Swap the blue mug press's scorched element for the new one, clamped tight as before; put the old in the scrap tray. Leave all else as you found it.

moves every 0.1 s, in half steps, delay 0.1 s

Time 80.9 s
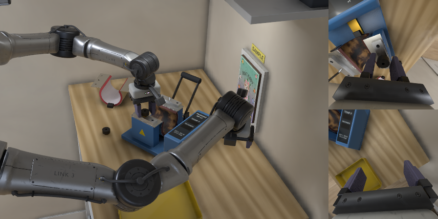C534 R550697501509588547598500481094e485671426 L488719565500600501403500476037e417672606

L500500500500614500500
L500500500500616500500
L501498502500616500500
L501500502501614502500
L500500500501614502500
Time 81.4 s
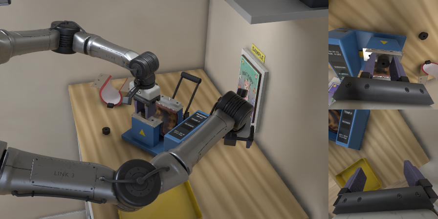C534 R550697501509588547598500481094e485671426 L488719565501600500427500568037e417668607

L499500498500608500463
L500500500500564500500
L500500500500522500500
hold
hold
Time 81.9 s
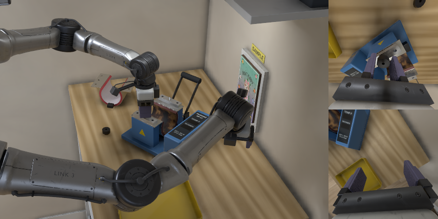C534 R550697501509588547598500481094e485671426 L488719565500600500490500600030e418666607

hold
L500500500500492500500
L500500500500452500500
L500500500500408500500
L500500500500388500500
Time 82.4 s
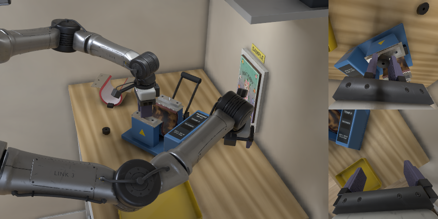C534 R550697501509588547598500481094e485671426 L488719565500600500465500594028e418667607

L500500500500386500500
L500500500500386500500
L500500500500386500500
L500500500500386500500
L500500500500384500500
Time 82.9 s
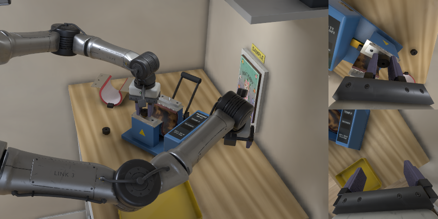C534 R550697501509588547598500481094e485671426 L488719565500600500403500524028e417670606

L500500500500386500500
L500500500500386500500
L500500500500386500500
L500500500500386500500
L500500500500384500500
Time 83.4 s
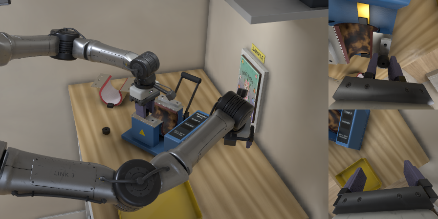C534 R550697501509588547598500481094e485671426 L488719565500600500434500425028e417674605

L500500500500384500500
L500500500500386500500
L500500500500386500500
L500498500500386500500e500510496
L500498500500386500500
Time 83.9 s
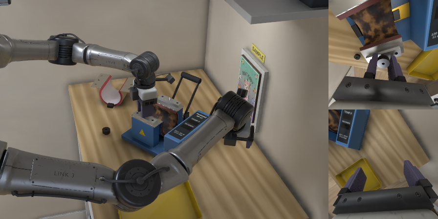C534 R550698501509588547598500481094e485671426 L488718565500600500546500411028e416679604

L500498500500386500500
L500498500500386500500
L500498500500384500500
L500498500500384500500
L500498500500386500500
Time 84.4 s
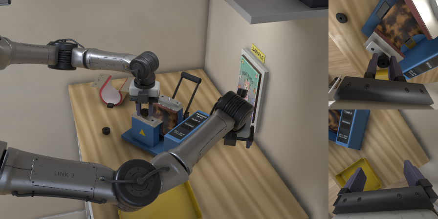C534 R550697501509588547598500481094e485671426 L488718565500600500600500500028e415683602

L500498500500394500500
L500498500500434500500
L500498500500476500500
hold
hold
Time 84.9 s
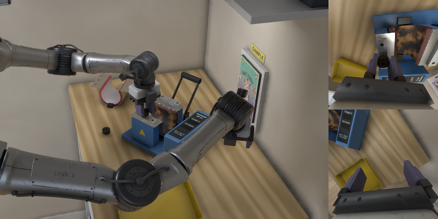C534 R550697501509588547598500481094e485671426 L488718565500600500581500558028e415688599

L500498500500502500510
L500498500500502500509
hold
hold
L500502500500508500500
L500502500500546500500
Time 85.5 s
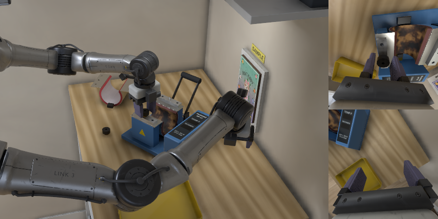C534 R550697501509588547598500481094e485671426 L488718565500600500581500558038e415687599

L500500500500588500500
L500498500500608500500
L500500500500612500500
L498500501500614500500
L500500500500612500500
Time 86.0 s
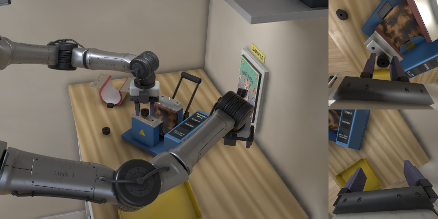C534 R550698501509588547598500481094e485671426 L488718565500600500599500484037e416683602

L500500500500612500500
L500500500500612500500
L500500500500612500500
L500500500500612500500
L500500500500612500500
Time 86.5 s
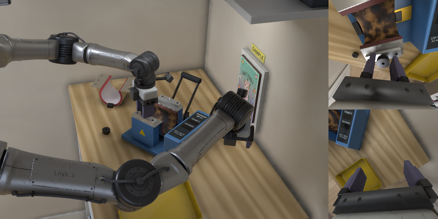C534 R550698501509588547598500481094e485671426 L488718565500600500534500406037e416678604

L501500502500612500500
L501498502500612500500
L500498500500612500500
L500500500500614500500
L500500500500614500500
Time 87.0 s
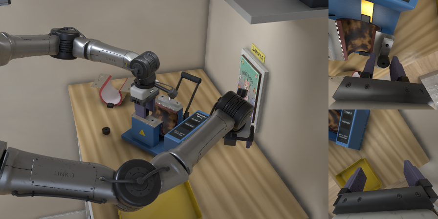C534 R550697501509588547598500481094e485671426 L488718565500600500442500419037e417673605

L500500500500612500500
L500500500500612500500
L500500500500612500500
L500500500500612500500
L500500500500612500500
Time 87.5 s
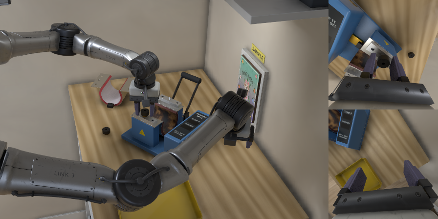C534 R550697501509588547598500481094e485671426 L488718565500600501403500523037e417670607

L500500500500606500463
L500498500500564500500
L500500500500522500500
hold
hold
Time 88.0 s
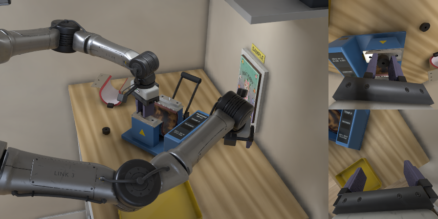C534 R550697501509588547598500481094e485671426 L488718565501600500441500581029e418667607

hold
L500502500500492500500
L500500500500452500500
L500500500500410500500
L500500500500392500500
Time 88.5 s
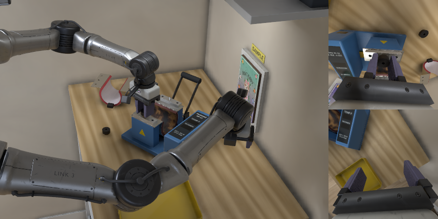C534 R550698501509588547598500481094e485671426 L488718565501600500423500564028e418668607

L500500500498388501500
L500500500498388501500
L500500500500388500500
L500500500500386500500
L500500500500388500500
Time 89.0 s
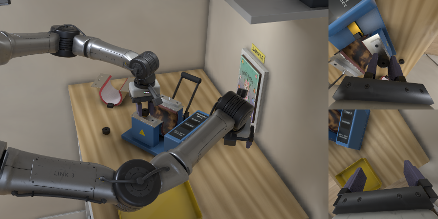C534 R549698501509588547598500481094e485671426 L488718565500600501407500464028e417671606

L500500500500388500500
L500500500500388500500
L500500500500388500500
L500500500500386500500
L500500500500388500500
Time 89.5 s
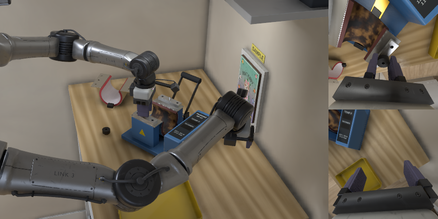C534 R550697501509588547598500481094e485671426 L488718565500600500476500403028e417676605

L500500500500388500500
L500500500500386500500
L500500500500386500500
L500500500500388500500
L500500500500388500500
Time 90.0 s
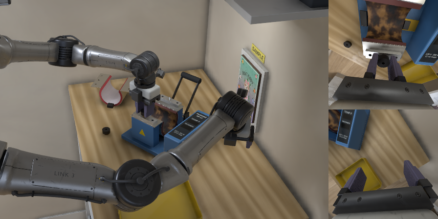C534 R550697501509588547598500481094e485671426 L488718565500600500581500441028e416680603

L500500500500388500500
L500500500500388500500
L500500500500386500500
L500500500500396500500
L500494500500436500500
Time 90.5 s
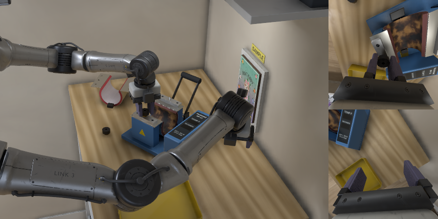C534 R549697501509588547598500481094e485671426 L488718565500600499591500542028e415686600

L500488500500478500500
L500490500
hold
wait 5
L500502500
hold
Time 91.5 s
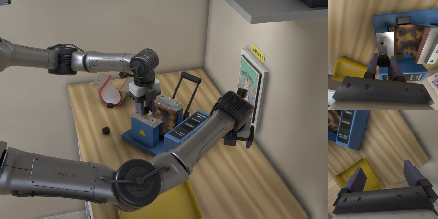C534 R550697501509588547598500481094e485671426 L488716565500600499581500558028e415687599

hold
hold
L500482500
L499466498500502500500
L495464489500514500500e508478509
